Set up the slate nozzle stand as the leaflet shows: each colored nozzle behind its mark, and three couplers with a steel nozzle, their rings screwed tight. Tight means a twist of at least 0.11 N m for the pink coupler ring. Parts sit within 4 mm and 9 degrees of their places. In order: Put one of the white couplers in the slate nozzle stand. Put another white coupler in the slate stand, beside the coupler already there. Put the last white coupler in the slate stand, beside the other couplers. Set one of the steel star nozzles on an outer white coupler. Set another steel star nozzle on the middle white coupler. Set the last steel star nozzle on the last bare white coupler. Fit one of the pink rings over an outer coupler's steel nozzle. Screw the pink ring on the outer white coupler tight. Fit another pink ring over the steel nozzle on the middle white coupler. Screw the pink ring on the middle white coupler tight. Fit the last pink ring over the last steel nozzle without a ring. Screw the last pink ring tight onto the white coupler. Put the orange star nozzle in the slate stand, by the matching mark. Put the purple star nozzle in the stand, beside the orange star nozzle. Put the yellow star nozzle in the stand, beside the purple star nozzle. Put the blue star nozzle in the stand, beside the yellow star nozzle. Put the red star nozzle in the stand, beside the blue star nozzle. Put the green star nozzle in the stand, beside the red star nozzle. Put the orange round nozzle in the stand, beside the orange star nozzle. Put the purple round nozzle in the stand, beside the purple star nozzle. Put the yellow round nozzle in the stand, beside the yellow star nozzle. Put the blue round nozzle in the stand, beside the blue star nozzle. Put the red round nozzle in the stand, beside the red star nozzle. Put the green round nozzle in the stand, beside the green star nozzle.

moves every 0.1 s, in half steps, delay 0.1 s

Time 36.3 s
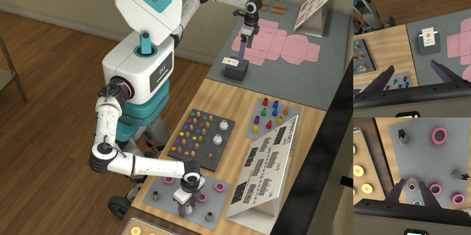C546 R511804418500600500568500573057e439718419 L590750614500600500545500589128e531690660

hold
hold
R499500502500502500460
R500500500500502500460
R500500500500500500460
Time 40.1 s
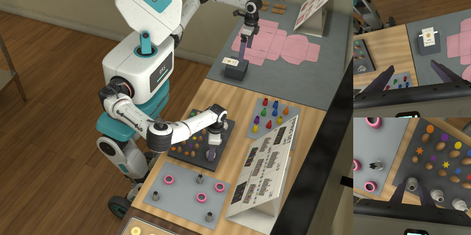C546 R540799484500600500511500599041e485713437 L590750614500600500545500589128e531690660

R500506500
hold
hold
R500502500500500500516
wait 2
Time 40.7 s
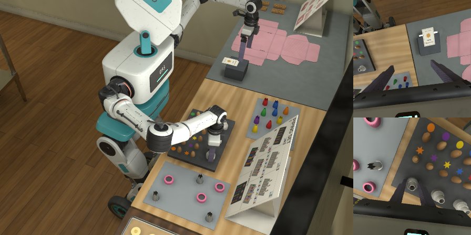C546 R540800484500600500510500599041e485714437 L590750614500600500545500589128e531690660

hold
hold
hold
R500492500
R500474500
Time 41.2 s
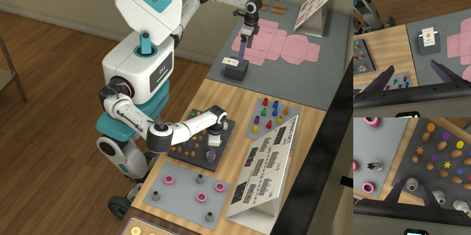C546 R540800484500600500510500599057e485714437 L590750614500600500545500589128e531690660

R498454495500502500500e494472500
R494438487500506500500e483462494
R490440475500514500500
R483458463500524500500
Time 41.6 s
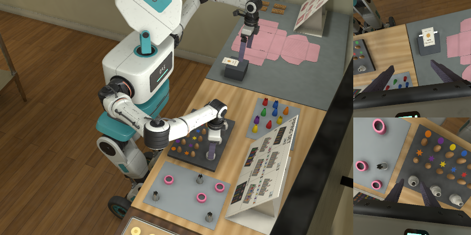C546 R539789482501600500514500599057e482708436 L590750614500600500545500589128e531689660

R479476450499532502500
R476490447501534503500
R475498445500532500500
R475502445500532500500
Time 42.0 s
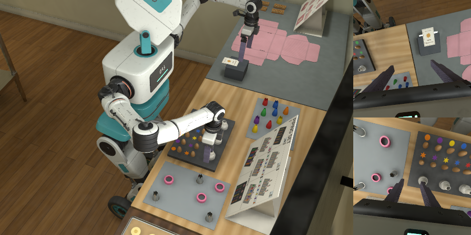C546 R534784471500600500537500593057e474706431 L590750614500600500545500589128e531689660

R473508442499528502500
R472512440499522502500
R476516447500514500500e461504484
R482522460
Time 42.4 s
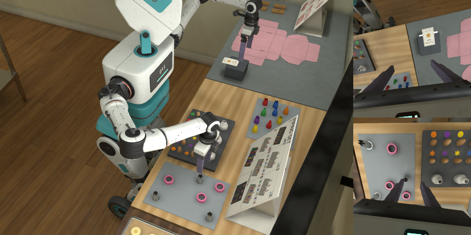C546 R528786458500600500555500584057e463708425 L590750614500600500545500589128e531689660

R490520475
R496516488
R499510496
hold
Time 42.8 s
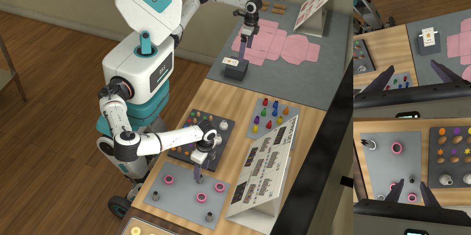C546 R526790454500600500555500583057e459709423 L590750614500600500545500589128e531690660

hold
hold
R499522502500500500487
R497544501
R498552499
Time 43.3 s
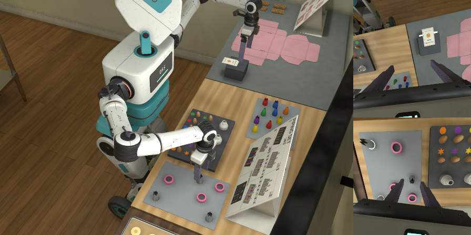C546 R526792454500600500555500583057e459710423 L590750614500600500545500589128e531690660

R500550500
R500538500
R500520500
R500508500
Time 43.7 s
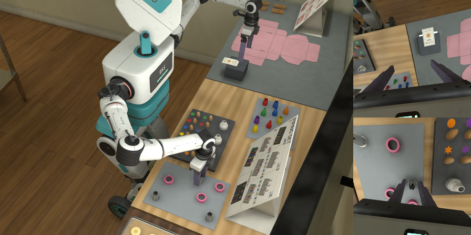C546 R526802454500600500555500583044e461715423 L590750614500600500545500589128e531690660

R500502500
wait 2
R500500500500500500460
R500500500500500500460
R500500500500500500460
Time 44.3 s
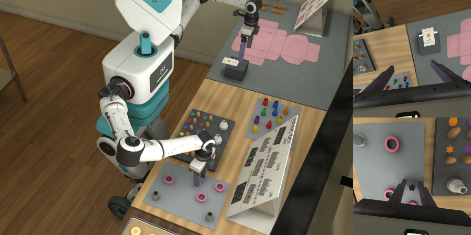C546 R526804454500600500555500583044e461715423 L590750614500600500545500589128e531690660

hold
R500500500500500500470
hold
R500490500
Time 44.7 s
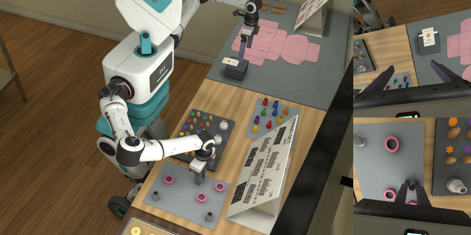C546 R526804454500600500555500583026e461715423 L590750614500600500545500589128e531690660

R501470503
R506446515498502499500
R513426530500506500500e515462512
R525424551499508502500
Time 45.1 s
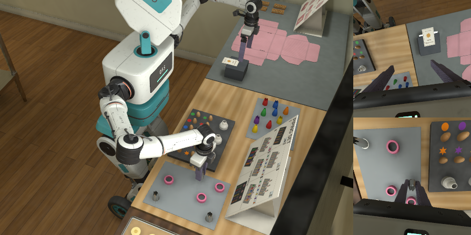C546 R527795456501600500556500583026e460713423 L590750614500600500545500589128e531690660

R532440572499510502500
R538462587500512500500
R542480593501510498500
R541492595500510500500e572486550
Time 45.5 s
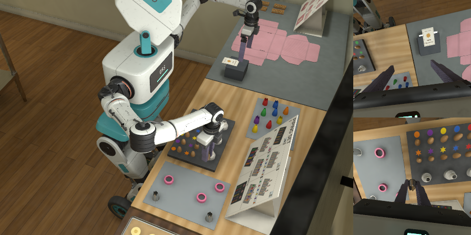C546 R534783473500600499563501578026e471705430 L590750614500600500545500589128e531689660

R541498597502512501500e571488556
R543498597503510499500e568496560
R543500595501510498500e564498565
R543502595501510498500e562498572
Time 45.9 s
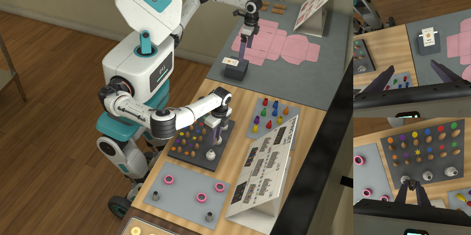C546 R544783494499600500569501572026e488703442 L590750614500600500545499589128e531689660

R543502597501510498500
R541502595501510498500
R541502590501508498500
R536506580
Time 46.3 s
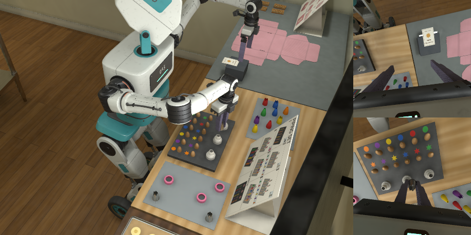C546 R553783515499600499575501567026e501703460 L590750614500600501545499589128e531689660

R528510565501502498500
R520512545
R515514531
R509514518
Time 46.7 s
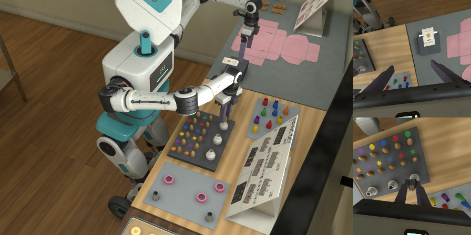C546 R558785528499600499576501565026e508706474 L590750614500600500545500589128e531689660

R504510508
R502506501
hold
hold
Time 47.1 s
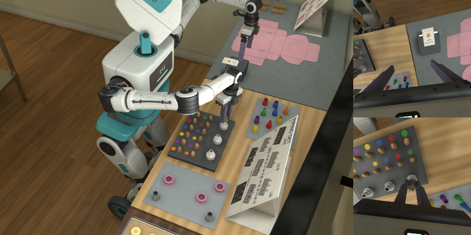C546 R560787530500600499576500565026e509708477 L590750614500600500545500589128e531689660

hold
R498510499
R498522499
R500524500
R499518502
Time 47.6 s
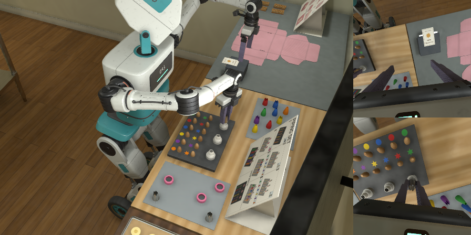C546 R560790530500600499576500565026e509709476 L590750614500600500545500589128e531689660

R500514500
R500512500
hold
R500502500
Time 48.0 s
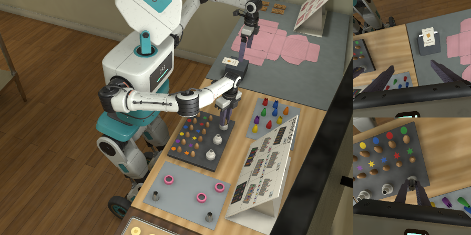C546 R560793530500600499576500565026e510711476 L590750614500600500545500589128e531689660

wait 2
R500502500502500501518
hold
R500502500500500500500
hold
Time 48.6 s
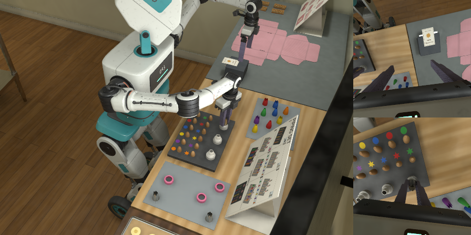C546 R560793530500600500576500565026e510711476 L590750614500600500545500589128e531689660

hold
hold
R500488500
R500468500
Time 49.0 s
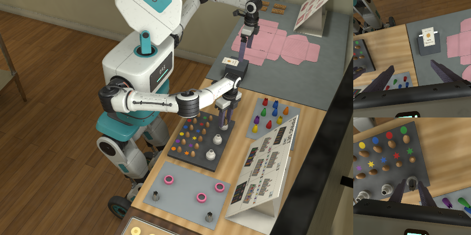C546 R560794530500600500576500565044e510711476 L590750614500600500545500589128e531689660

R498446493
R496430482
R492438457500502500500
R484462425500504500500e470470439
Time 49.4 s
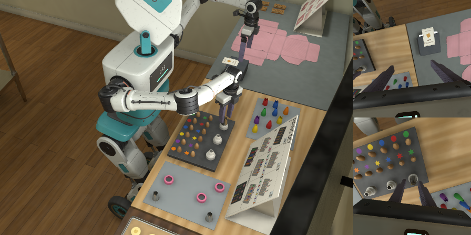C546 R559783528500600500576500565044e508706474 L590750614500600500545500589128e531689660

R479484402500508500500e461480423
R477494395499510502500e457490422
R477500395499510502500
R477500395499508502500
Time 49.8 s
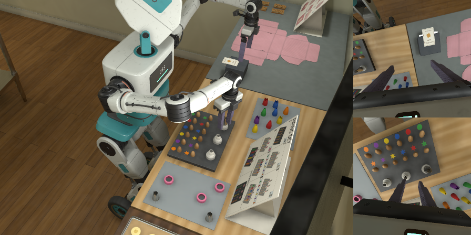C546 R555777508500600500579500561044e500701458 L590750614500600500545500589128e531690660

R477500395499508502500
R477500395499510502500
R477500395500510500500
R477500395498510499500e445502451
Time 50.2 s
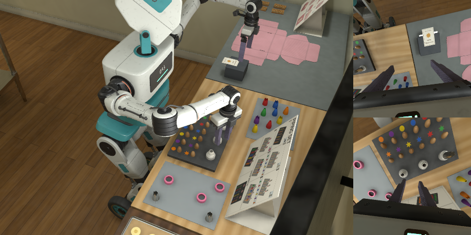C546 R550777488500600500583500556044e488702443 L590750614500600500545500589128e531689660

R477500395497510501500e445502458
R477500395499510502500e447504463
R477502395499510502500e450504468
R477500395499510502500
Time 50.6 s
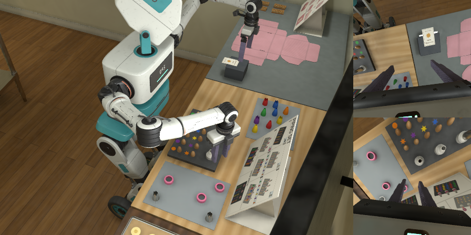C546 R544777461500600500587500549044e475703432 L590750614500600500545500589128e531690660

R477498395498510499500
R477500395498510499500
R476504397500508500500
R476506397499508502500
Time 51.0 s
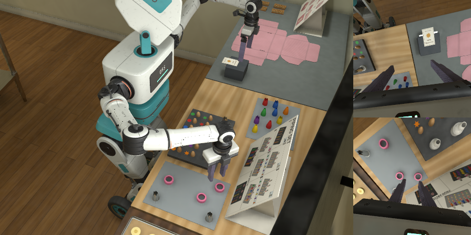C546 R539777438500600500591500542044e465706426 L590750614500600500545500589128e531690660

R478516399497508501500
R480532406
R485544427498502499500e494516494
R492550457
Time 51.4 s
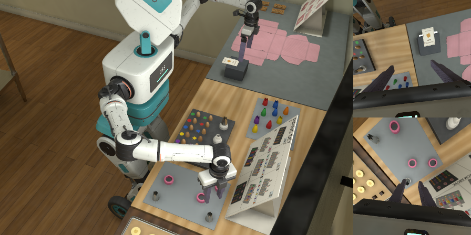C546 R534781415500600500593500538044e460710424 L590750614500600500545500589128e531690660

R496542482
R498526493
R501512498500500500500
hold
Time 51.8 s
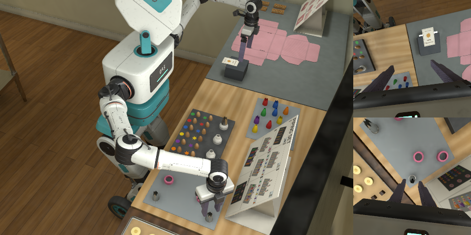C546 R533790409500600500593500537044e460713423 L590750614500600500545500589128e531689660

hold
hold
hold
R499522502
R501544503
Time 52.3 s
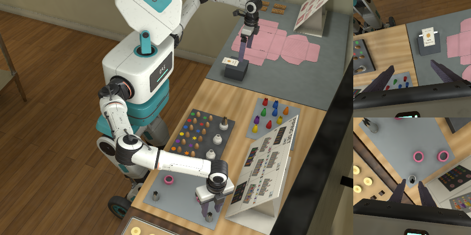C546 R533791409500600500593500537044e460713423 L590750614500600500545500589128e531689660

R499552502
R500550500
R500538500
R500522500
